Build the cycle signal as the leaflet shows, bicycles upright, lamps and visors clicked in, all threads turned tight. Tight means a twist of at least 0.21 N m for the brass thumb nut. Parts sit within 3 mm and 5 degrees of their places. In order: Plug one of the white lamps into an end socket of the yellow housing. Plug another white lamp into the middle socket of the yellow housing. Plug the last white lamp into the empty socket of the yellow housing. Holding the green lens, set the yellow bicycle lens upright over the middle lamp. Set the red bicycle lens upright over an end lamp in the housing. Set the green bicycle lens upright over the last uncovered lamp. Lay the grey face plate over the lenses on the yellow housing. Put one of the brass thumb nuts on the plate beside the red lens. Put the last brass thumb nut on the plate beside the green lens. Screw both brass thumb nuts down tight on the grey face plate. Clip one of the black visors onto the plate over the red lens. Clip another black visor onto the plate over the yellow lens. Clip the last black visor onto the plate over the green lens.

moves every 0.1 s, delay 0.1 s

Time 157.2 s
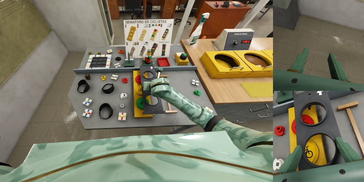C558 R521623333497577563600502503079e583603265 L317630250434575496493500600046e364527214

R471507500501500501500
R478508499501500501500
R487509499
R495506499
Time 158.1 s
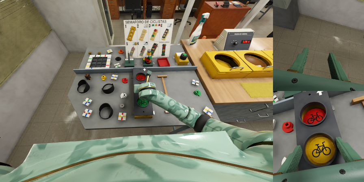C558 R511628333496577564600503503079e576604266 L317629250434575496493500600046e364527214

R500504500
R501505499
R501505499
R500505499
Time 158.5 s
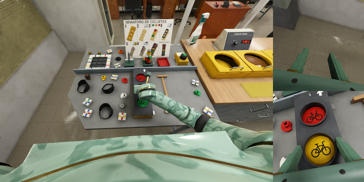C558 R511630333496576564600503503079e576604266 L317629250434575496493500600046e364527214

R500505500
R500505500
R500505500
R500505499
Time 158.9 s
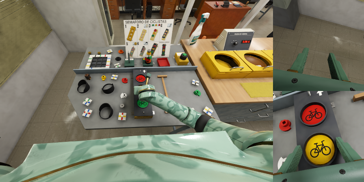C558 R511632333496576565600502503079e576604266 L317629250434575496493500600046e364527214

R500504499499500501500
R500499500500500500500
R500499500499500501500
hold
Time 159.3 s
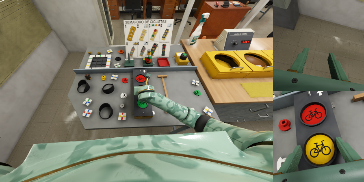C558 R511632333497576565600502503079e576604266 L317630250434575496493500600046e364527214

hold
hold
hold
R501492499500500501500
R501484499
